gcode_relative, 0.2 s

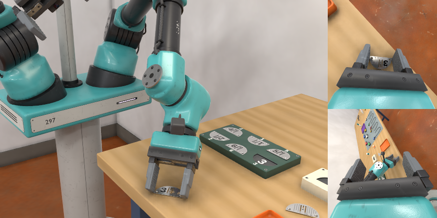R 552 -285 346, 89 1 -45, -31 -72 -63, 94. L 724 -174 22, 38 -58 -72, -84 -55 0, 57. Camera 1185 -572 428, -71 60 -37, 64 77 1

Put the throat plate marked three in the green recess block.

T1 G91 G1 X0.0 Y0.1 Z0.0
T2 G91 G1 X-0.2 Y0.1 Z3.0 A-0.1 B-0.3 C0.0 S45.6
